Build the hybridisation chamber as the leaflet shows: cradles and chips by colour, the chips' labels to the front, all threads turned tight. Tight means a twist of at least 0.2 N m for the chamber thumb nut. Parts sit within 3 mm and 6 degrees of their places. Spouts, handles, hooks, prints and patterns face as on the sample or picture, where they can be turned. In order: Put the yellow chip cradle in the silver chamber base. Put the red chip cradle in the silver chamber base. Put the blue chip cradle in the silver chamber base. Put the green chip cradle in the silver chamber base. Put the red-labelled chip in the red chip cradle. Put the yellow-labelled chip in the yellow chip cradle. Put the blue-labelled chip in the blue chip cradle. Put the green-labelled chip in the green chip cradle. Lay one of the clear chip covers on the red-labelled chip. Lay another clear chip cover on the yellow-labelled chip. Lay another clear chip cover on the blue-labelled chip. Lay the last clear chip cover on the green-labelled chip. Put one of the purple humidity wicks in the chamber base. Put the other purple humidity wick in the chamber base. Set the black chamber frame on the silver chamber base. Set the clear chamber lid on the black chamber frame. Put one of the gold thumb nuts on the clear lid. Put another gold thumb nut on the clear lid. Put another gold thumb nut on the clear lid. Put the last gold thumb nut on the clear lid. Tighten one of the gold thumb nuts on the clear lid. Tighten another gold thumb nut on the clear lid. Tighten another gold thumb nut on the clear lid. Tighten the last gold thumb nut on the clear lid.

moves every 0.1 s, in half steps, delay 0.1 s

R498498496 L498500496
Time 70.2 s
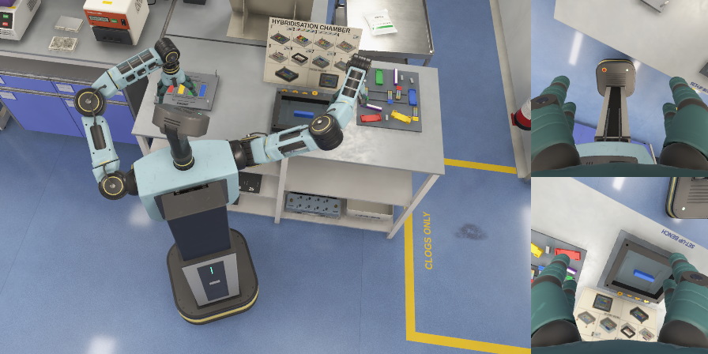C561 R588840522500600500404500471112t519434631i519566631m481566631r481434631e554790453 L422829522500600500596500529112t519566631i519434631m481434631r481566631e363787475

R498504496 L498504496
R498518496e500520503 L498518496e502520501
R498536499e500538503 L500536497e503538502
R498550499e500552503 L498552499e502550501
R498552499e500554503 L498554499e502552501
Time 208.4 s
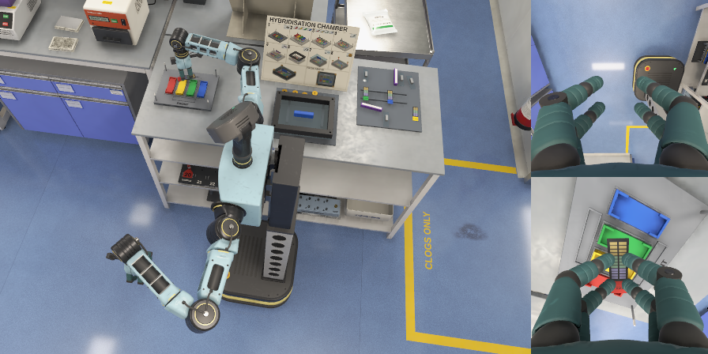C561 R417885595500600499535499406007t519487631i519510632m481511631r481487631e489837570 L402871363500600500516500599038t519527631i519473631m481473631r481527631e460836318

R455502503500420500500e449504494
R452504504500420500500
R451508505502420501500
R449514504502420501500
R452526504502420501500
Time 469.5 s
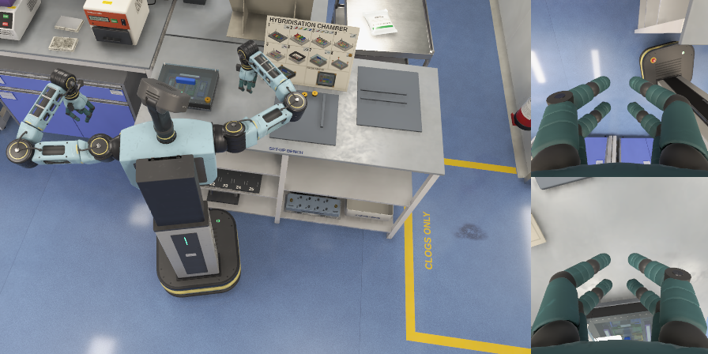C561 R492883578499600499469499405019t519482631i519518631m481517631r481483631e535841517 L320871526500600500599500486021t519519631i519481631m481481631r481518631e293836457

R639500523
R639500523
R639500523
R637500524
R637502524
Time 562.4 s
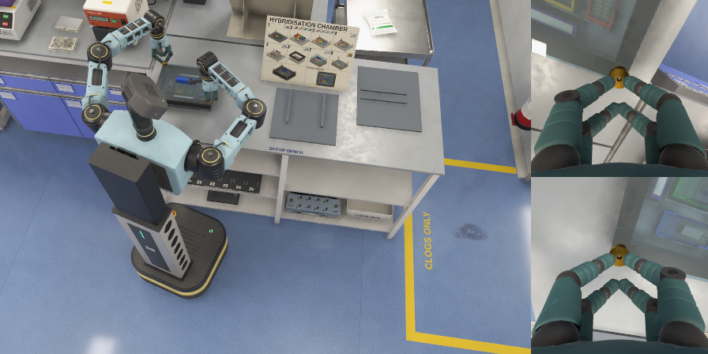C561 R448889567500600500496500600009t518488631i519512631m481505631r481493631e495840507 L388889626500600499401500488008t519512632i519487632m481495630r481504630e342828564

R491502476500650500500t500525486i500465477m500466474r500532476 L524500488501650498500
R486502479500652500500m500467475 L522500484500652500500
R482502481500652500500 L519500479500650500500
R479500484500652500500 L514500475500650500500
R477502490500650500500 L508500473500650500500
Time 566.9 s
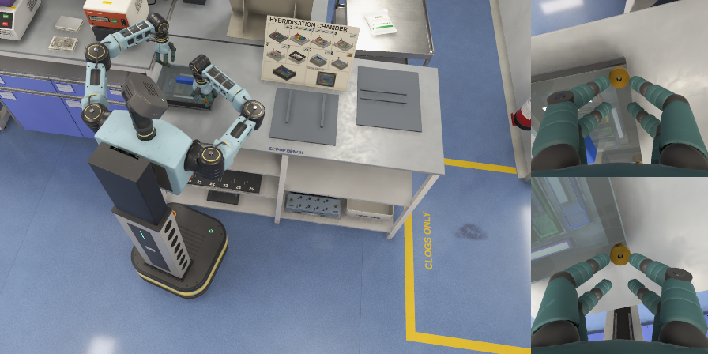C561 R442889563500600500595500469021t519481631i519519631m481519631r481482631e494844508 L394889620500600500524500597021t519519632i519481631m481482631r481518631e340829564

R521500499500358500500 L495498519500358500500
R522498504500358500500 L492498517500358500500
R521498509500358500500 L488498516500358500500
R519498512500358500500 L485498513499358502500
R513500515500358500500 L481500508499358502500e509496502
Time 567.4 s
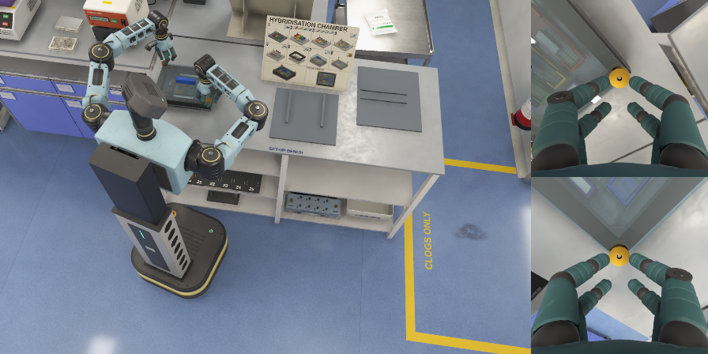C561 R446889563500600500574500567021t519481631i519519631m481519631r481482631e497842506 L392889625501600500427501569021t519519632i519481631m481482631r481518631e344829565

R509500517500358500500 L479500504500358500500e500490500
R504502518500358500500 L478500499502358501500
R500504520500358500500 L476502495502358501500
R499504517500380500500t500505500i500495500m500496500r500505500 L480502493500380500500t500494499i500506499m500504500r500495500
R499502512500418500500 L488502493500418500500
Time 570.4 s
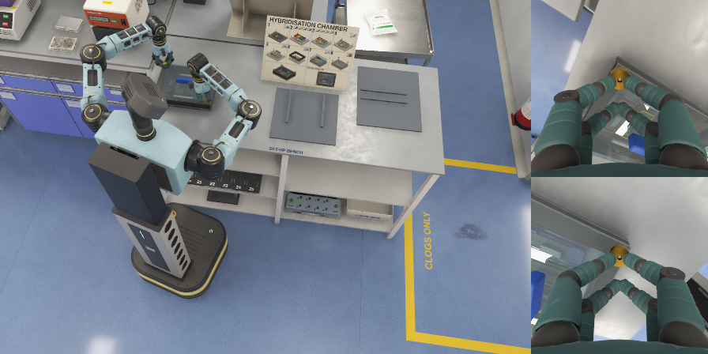C561 R439890566501600500510500401007t519489631i519512631m481506630r481496630e489846510 L390890617500600500598500518007t519512630i519489630m481494630r481503631e335830563

R504500521502652501500 L479500501500648500500
R508502519502652501500 L478500506500650500500
R513502515502650501500 L482500511500650500500e498500499
R516502512500650500500 L483500515500650500500
R520502507500650500500 L488500519500650500500
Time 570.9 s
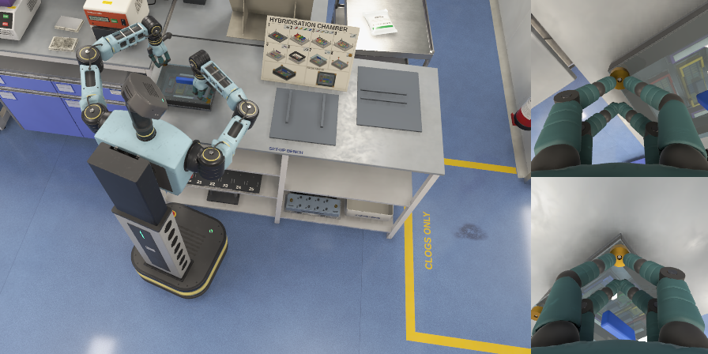C561 R440890570500600500422500437007t519488631i519512631m481506630r481496630e487847511 L385890618500600500569500427007t519512630i519488631m481494630r481503631e332831563

R522502504501652498500 L493500520500650500500
R523502500501652498500e506518492 L499500522500650500500
R522502494501644498500t500523487m500469477r500532476e506520492 L503498520500640500500t500477488i500533478m500532477r500468475
R515500494500602500500t500517491i500474485m500478485r500523484e503520492 L505498514500600500500t500483492i500526485m500523485r500477484
Rt500504497i500492496m500497496r500503496e501512496 Lt500496498i500508496m500504496r500497496
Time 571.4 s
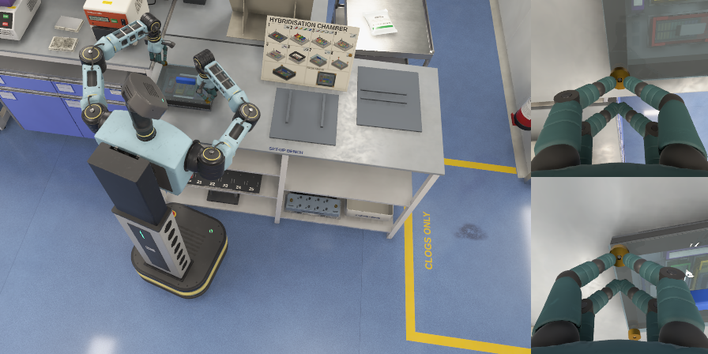C561 R445890571500600500407500538007t519488631i519512631m481506630r481496630e488850510 L384890623500600500470500405007t519512630i519488630m481494630r481503631e335831563

R502500497500518500500t500494500i500505500m500511500r500488500 L501498498500516500500t500505500i500495500m500489500r500513500
R501498498500498500500t500493500i500508500m500512501r500486501 L500496497500496500500t500507501i500492501m500488501r500514501
R498496499501478498500t500493501i500509501 L498494493500476500500t500508501i500491501
R494494501500454500500i500506501 L498492489500454500500t500504501i500495501
R487494500500420500500t500499501i500502501 L499494482500420500500t500501500
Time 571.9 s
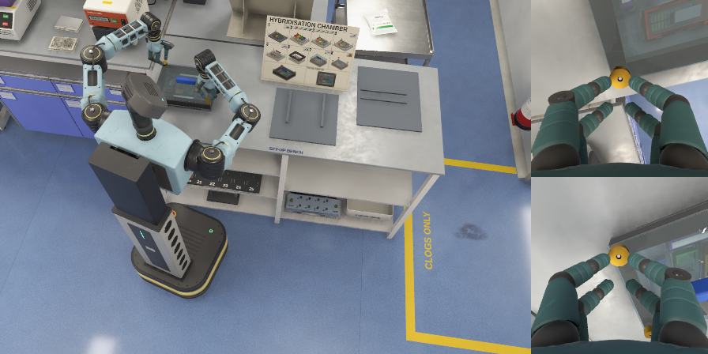C561 R445890571500600500410500544021t519481631i519518631m481517631r481483631e488851510 L384890623500600500464500407021t519519631i519482631m481483631r481516631e336831564

R483494499500390500500 L499494479500388500500
R480496497502370501500t500501500 L503496477500368500500
R478498493502360501500i500499500 L505498476500360500500
R478500489500358500500 L513498477499358502500
R484498485500358500500 L516498479499358502500e506490499
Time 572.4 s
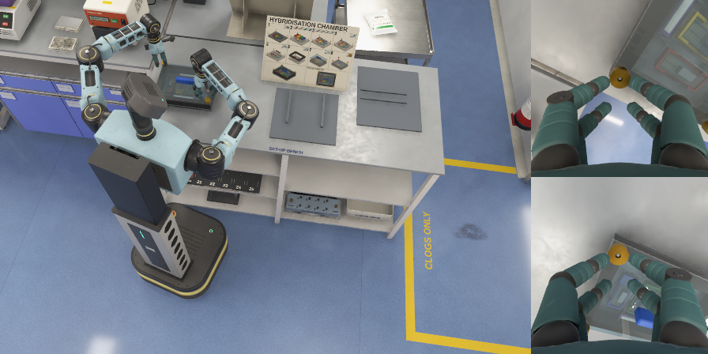C561 R441889571500600500408500461022t519481631i519519631m481518631r481482631e487848511 L385889619500600500547500411022t519519631i519481631m481482631r481518631e332831563

R486498482500358500500 L519498482500358500500
R490498477500358500500 L521498486500358500500
R494498475500358500500 L522498491500358500500
R498500473500358500500 L522498494500358500500
R504500475499358502500 L523498500500358500500
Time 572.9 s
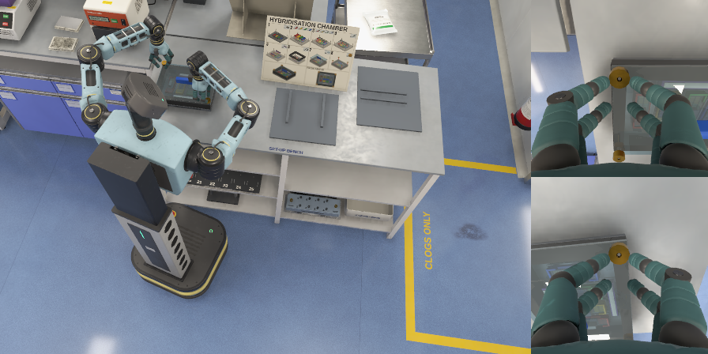C561 R438889567501600500488500401021t519481631i519519631m481518631r481482631e488846511 L389889617500600500600500496022t519519631i519481631m481482631r481518631e334829563

R508500476499358502500 L522498504500358500500
R511498478500358500500 L520498510500358500500
R515498481500358500500 L518498513500358500500e532496504
R518498483500358500500 L512498517500358500500e534496505
R522500487500358500500 L509498517500358500500e532496504
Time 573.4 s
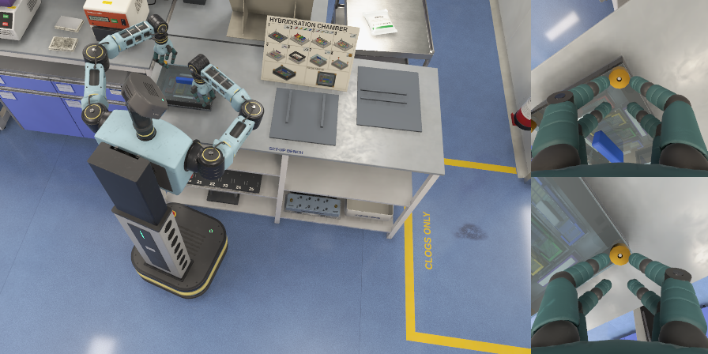C561 R440889563500600500580500440021t519481631i519519631m481518631r481482631e493844509 L393889619500600500553500585022t519519631i519481631m481482631r481518631e339829564

R523500493500358500500 L504498518502358501500e529500505
R522500497500358500500 L498500519502358501500e526498502
R522498501500358500500 L494498518500358500500
R521498506500358500500 L489498517500358500500
R520498510500358500500 L486498515500358500500
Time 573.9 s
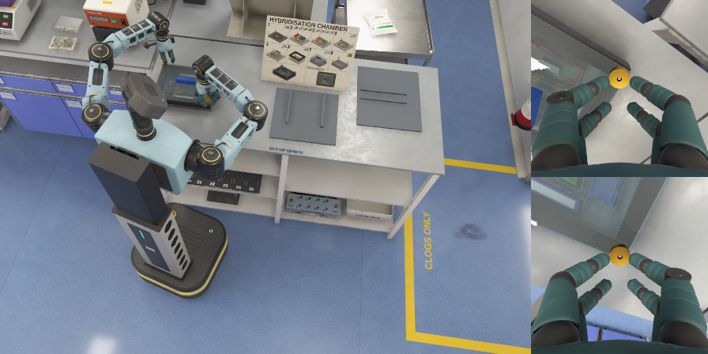C561 R445889563500600500592500540021t519481631i519519631m481518631r481482631e496842506 L393889624500600500453500588022t519519631i519481631m481482631r481518631e344828564

R518498513500358500500 L484498511500358500500
R512500517500358500500 L480498507500358500500
R508502519500358500500 L478500503500358500500
R503502520500358500500 L477502497500358500500
R498504519500364500500t500505500i500494500m500496500r500505500 L478504493500364500500t500496500i500505500m500505500r500495500
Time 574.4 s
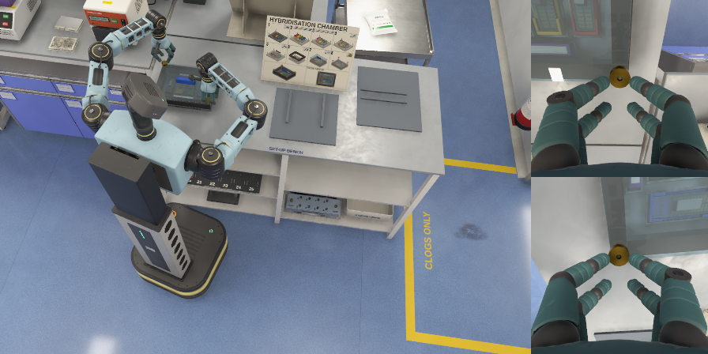C561 R448889566500600500512500599021t519481631i519519631m481518631r481482631e496841507 L389889626500600500400500503022t519519631i519481631m481482631r481518631e343828564

R498502513500398500500 L483502492500398500500
R498502506500438500500t500505500i500494500m500496500r500505500 L492502494500440500500t500496500i500505500m500505500r500494500
Rt500505500i500494500m500496500r500505500 L496500495500472500500t500496500i500505500m500505500r500494500
Rt500505500i500494500m500496500r500505500 Lt500496500i500505500m500505500r500495500
Rt500505500i500494499m500496500r500505500 Lt500496500i500506500m500505500r500494500
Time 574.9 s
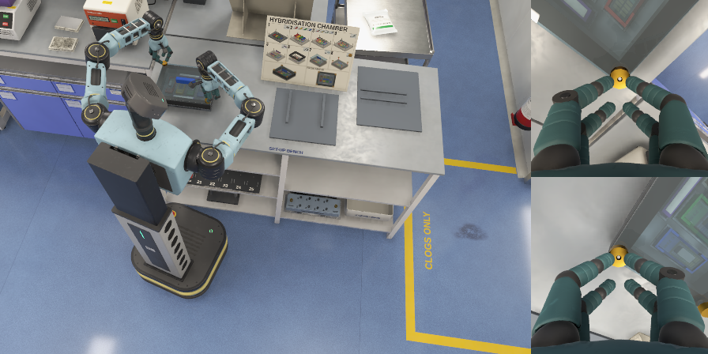C561 R447890569500600499455500590009t519487631i519512632m481513631r481488631e494840508 L386890625500600500415500448011t519514631i519486631m481488631r481511631e340827564

Rt500500499i500498499m500496500r500505500 Lt500496500i500506500m500505500r500494500
R501504498501500498500m500496500r500505500 Lt500501500i500501500m500505500
Rm500496500r500505500 Lt500495498i500508496m500506497r500494497
Rm500496500r500503500 Lt500486494i500522489m500519490r500481489
R503502492500526500500m500499500r500501500 L504502498502528501500t500477488i500534478m500530479r500470478
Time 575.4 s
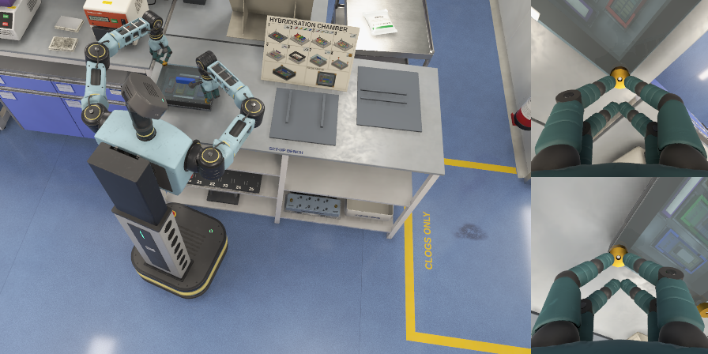C561 R447890569500600500455500589009t519486631i519511631m481508631r481494631e494840508 L386890625501600500415500447008t519513631i519488632m481493631r481506631e340827564

R505502486500572500500t500510496i500485493m500486493r500514492 L512500501502574501500t500475485i500538474m500532476r500467475
R506502479500616500500t500519491i500472484m500474483r500527482 L519500502502616501500r500468476
R502502474500640500500t500524486i500465476m500467475r500534474 L524500498499638502500t499475486
R498502473500648500500m500468476e512514491 L525500494500646503500
R492502474500650500500e506518495 L524500488502648501500e519504505
